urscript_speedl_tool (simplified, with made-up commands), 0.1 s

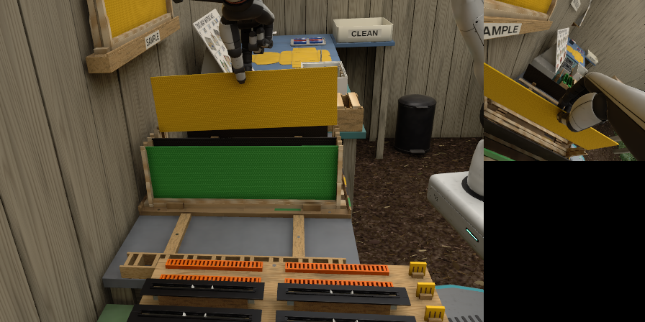R -14 246 1014, 4 99 11, 13 -11 98, 0, tips 21 56 176, 34 75 178, 9 76 177, -14 60 80, -31 59 73. Base. Camera 537, -2 42 91, 100 5 0

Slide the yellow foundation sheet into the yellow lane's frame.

speedl(in_tool([0.011, -0.003, 0.012, 0.00, 0.00, 0.00]), a=5)
rq_move(254)
set_thumb([0.000, 0.000, 0.000])
set_index([0.000, 0.000, 0.000])
set_middle([0.000, 0.000, 0.000])
set_ring([0.000, 0.000, 0.000])
set_little([0.000, 0.000, 0.000])
set_base([0.000, 0.000, 0.00])
